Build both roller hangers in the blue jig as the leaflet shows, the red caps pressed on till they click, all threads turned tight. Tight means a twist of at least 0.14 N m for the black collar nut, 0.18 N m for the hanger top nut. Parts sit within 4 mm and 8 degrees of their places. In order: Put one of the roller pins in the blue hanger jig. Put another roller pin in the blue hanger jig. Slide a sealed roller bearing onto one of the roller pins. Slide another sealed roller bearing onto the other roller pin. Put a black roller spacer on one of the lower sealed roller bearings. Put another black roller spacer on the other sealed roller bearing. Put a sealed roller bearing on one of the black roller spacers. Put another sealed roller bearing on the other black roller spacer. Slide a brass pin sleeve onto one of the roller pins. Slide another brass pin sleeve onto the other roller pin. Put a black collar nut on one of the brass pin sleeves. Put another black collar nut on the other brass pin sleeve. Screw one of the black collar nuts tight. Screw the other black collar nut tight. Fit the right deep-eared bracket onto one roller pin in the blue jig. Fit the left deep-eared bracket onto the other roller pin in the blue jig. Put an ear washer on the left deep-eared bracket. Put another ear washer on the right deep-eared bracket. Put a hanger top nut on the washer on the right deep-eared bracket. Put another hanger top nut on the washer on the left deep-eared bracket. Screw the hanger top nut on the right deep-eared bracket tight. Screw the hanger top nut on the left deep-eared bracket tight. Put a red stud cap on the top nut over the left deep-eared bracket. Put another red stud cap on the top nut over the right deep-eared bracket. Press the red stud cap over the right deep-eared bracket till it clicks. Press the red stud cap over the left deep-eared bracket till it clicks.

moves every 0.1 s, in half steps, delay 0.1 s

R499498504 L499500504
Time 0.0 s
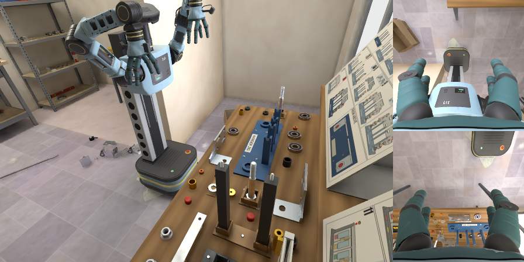C533 R443559451500600500547500588112t519434631i519566631m481566631r481434631e376525482 L499541525500600500453500412112t519566631i519434631m481434631r481566631e480524589

R499494504 L499494504e500496498
R500482502e502482499 L499482504e500484498
R500464502e502466499 L499464504e500466498
R499446504e502452500 L499446504e497456493
R497432503e506442501 L499432504e485446486
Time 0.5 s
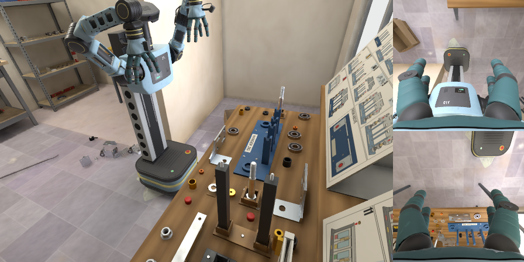C533 R443557451500600500547500588112t519434631i519566631m481566631r481434631e376522482 L499539525500600500453500412112t519566631i519434631m481434631r481566631e480522589

R497428503e506440501 L497430503e483442486
R500434502e504440501 L498436501e492442492
R500438502e502440500 L497438503e497442497
R499444504e500442498 L499444504e506444499
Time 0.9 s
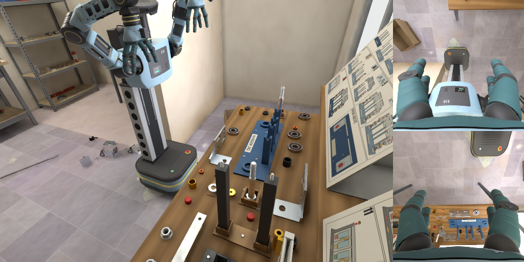C533 R442546451500600500547500588112t519434631i519566631m481566631r481434631e376513482 L499528525500600500453500412112t519566631i519434631m481434631r481566631e478513587

R499454504e497446497 L499456504e516444510
L499474504e516462510
hold
hold
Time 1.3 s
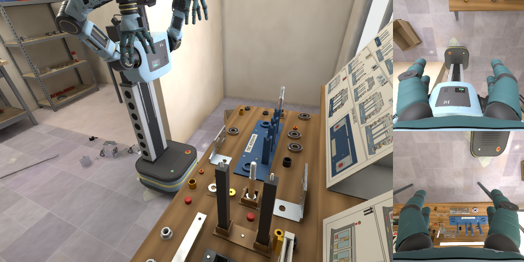C533 R443539451500600500547500588112t519434631i519566631m481566631r481434631e376504482 L499521525500600500453500412112t519566631i519434631m481434631r481566631e480503589

hold
hold
R499496504
hold
L505502505
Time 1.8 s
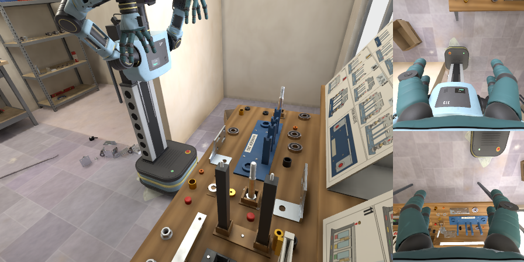C533 R443538451500600500547500588112t519434631i519566631m481566631r481434631e376503482 L499520524500600500453500412112t519566631i519434631m481434631r481566631e480503589

L526522510501498502500
L567560520505496505500e557522519
L611610534506496508500e600542539
L646660550508496508500e634570562
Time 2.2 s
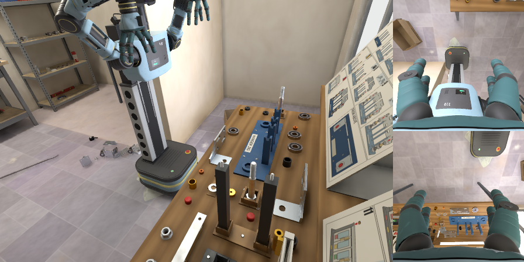C533 R442538451500600500547500588112t519434631i519566631m481566631r481434631e376503482 L502524525499600501454500411112t519566631i519434631m481434631r481566631e484504590

L657700565e649596582
L646722577502502500500e643620599
L622720584495504495500e624632611
L592696581492506492500e594630608
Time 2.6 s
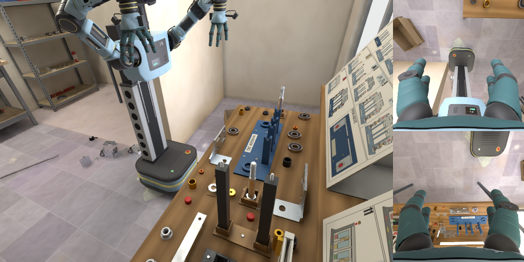C533 R443538451500600500547500588112t519434631i519566631m481566631r481434631e376503482 L524548532494600505456502410112t519566631i519434631m481434631r481566631e506517602

L562654570490504490500e563606593
L536602549e537578564
L516552526
L506520512499500498500
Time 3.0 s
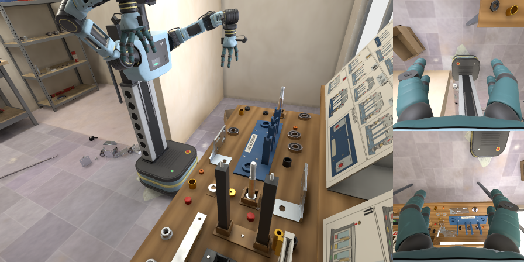C533 R443538451500600500547500588112t519434631i519566631m481566631r481434631e375503482 L540581545499600501453500412112t519566631i519434631m481434631r481566631e519535617

L501506504
hold
hold
hold
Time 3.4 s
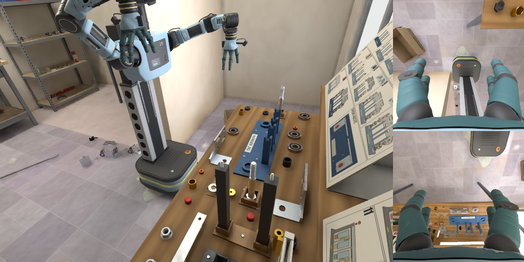C533 R443538451500600500547500588112t519434631i519566631m481566631r481434631e376503482 L541584546500600500453500412112t519566631i519434631m481434631r481566631e520538619

hold
hold
L497496503
hold
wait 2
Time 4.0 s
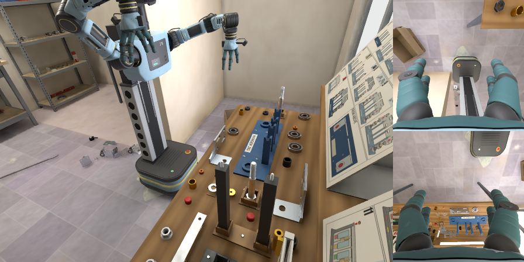C533 R443538451500600500547500588112t519434631i519566631m481566631r481434631e376503482 L541583546500600500453500412112t519566631i519434631m481434631r481566631e520538619

hold
R498498501
R492498498500502498500
R483496492499506494500
R471494483500512490500
R459492474501516486500e461528491
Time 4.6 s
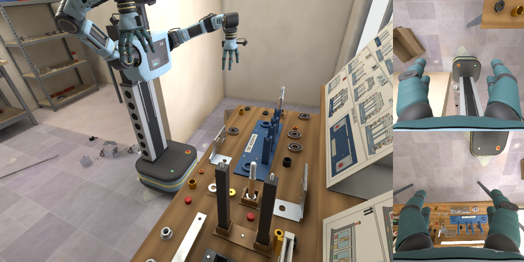C533 R441537450502600500548499588112t519434631i519566631m481566631r481434631e375504482 L541583546499600500453500412112t519566631i519434631m481434631r481566631e520538619

R446494467504522482500e450540486
R437498461507524479500e440554482
R434506458508528475500e437566479
R434516458510528474500e436578475
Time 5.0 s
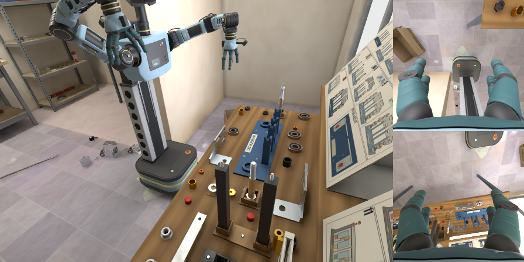C533 R433537444513599502558491581112t519434631i519566631m481566631r481434631e366510480 L541583546499600500453500412112t519566631i519434631m481434631r481566631e520538619

R440526457513528472500e441590470
R452536460517524471500e453602464
R471544465517522471500e466610459
R495546470519516472500e487614452
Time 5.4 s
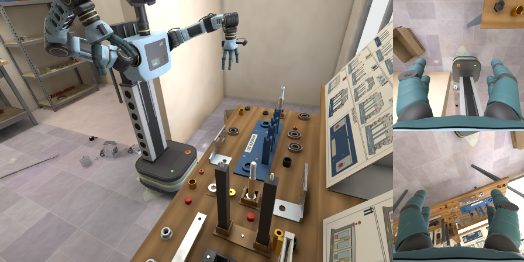C533 R424541437530595506567475570112t519434631i519566631m481566631r481434631e356524476 L541583546500600500453500412112t519566631i519434631m481434631r481566631e520538619

R519546478518510475500e509608445
R548544488518504477500e530604439
R580544500516496483500e557592433
R615546516518488492500e585576427
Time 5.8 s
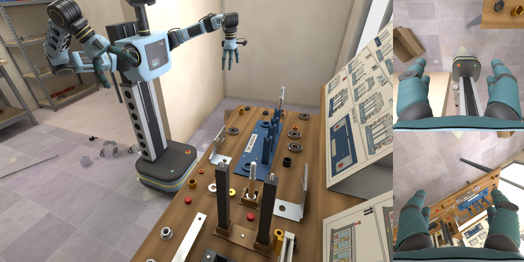C533 R427549433545588514565457562112t519434631i519566631m481566631r481434631e355542468 L541583546500600500453500412112t519566631i519434631m481434631r481566631e520538619

R644550535518478502500
R658552555516472512500e625528437
R656550569508470518500e624498451 Le499496498
R643544576501472523500e619476466
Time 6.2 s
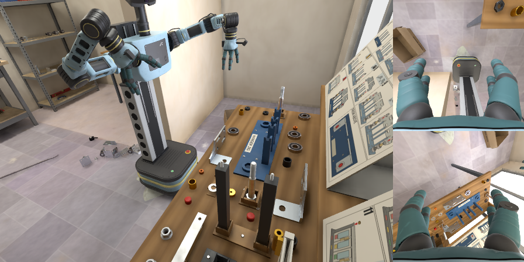C533 R450558438541587528559451565112t519434631i519566631m481566631r481434631e371552456 L541583546500600500453500412112t519566631i519434631m481434631r481566631e520538620

R626534576491476529500e614450479
R607524570480480532500e607436490
R583516556474488531500e590426502
R560512541471492528500e575426511
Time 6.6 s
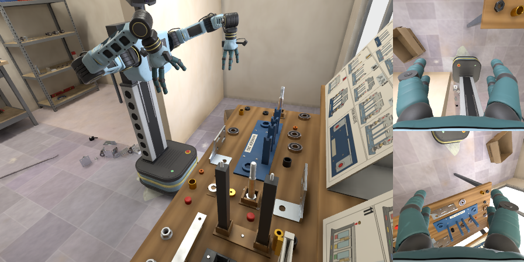C533 R470564449522593529556464575112t519434631i519566631m481566631r481434631e389547451 L541583546500600500453500412112t519566631i519434631m481434631r481566631e520537620

R544504524469498526500e561426518
R530498513468502521500e548430521
R519494505471504518500e538436523
R511492498474504515500e528446523
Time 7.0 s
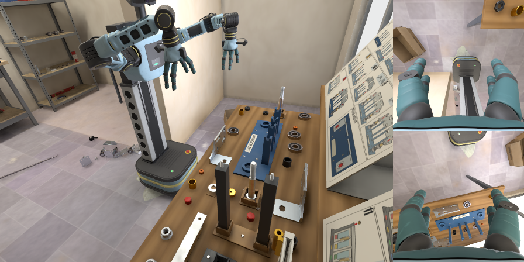C533 R477565452509598515558483580112t519434631i519566631m481566631r481434631e400535453 L541583546500600500453500412112t519566631i519434631m481434631r481566631e520537620

R505492495479506512500e522456521
R501492494484504509500e515468516
R499494496
R498496500493502503500
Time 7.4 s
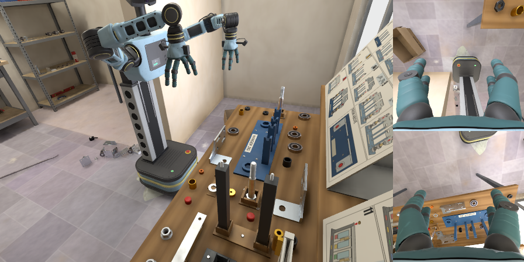C533 R479564451500600502561498579112t519434631i519566631m481566631r481434631e404527457 L541583546500600500453500412112t519566631i519434631m481434631r481566631e520537620

hold
hold
hold
hold
hold
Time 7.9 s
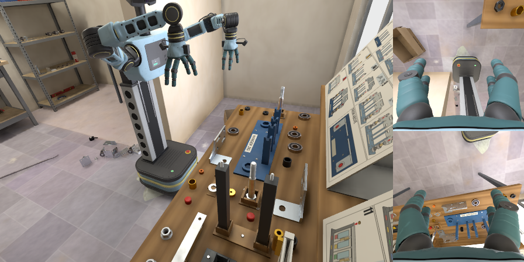C533 R479564451500600500562500579112t519434631i519566631m481566631r481434631e404526457 L541583546500600500453500412112t519566631i519434631m481434631r481566631e520537620

hold
R497496503
hold
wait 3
B503498500
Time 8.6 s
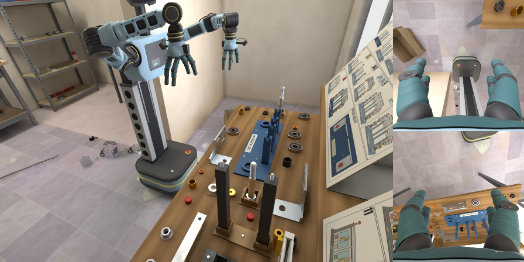C533 R479563451500600500562500579112t519434631i519566631m481566631r481434631e404526457 L541583546500600500453500412112t519566631i519434631m481434631r481566631e520537620

B510494500
B519489501
R503504497 B527484501
B535480501
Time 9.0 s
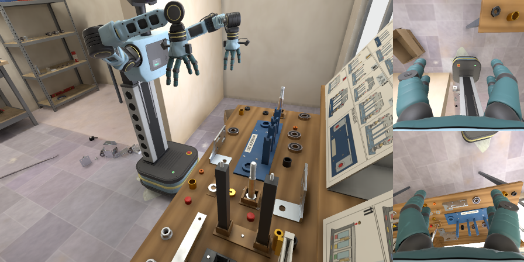C533 R482563446500600499562500579112t519434631i519566631m481566631r481434631e407526453 L544583542500600500454500411112t519566631i519434631m481434631r481566631e523537615

B541477501
B546474501
B549471501
B552469501
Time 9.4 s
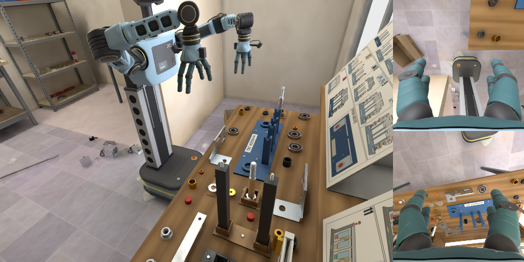C533 R493563431500600500561500579112t519434631i519566631m481566631r481434631e418526436 L554583526500600500454500411112t519566631i519434631m481434631r481566631e533537599

B553469502
B553470502
B551471501
B548472501
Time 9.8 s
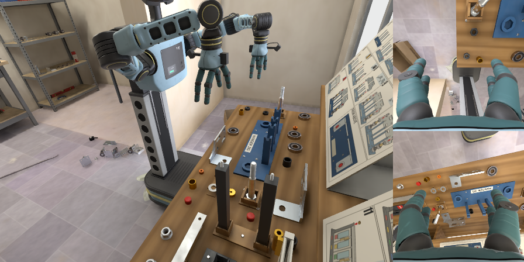C533 R509564405500600500561500579112t519434631i519566631m481566631r481434631e433526414 L571583501500600500454500411112t519566631i519434631m481434631r481566631e547537577

L497498505 B543475501
B538478501
B531482501
B523486501
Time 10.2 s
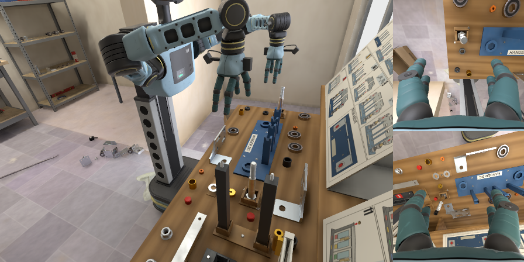C533 R520564389500600500561500579112t519434631i519566631m481566631r481434631e445526395 L581583485500600500454500411112t519566631i519434631m481434631r481566631e559537559

B515491501
B507496500
hold
hold
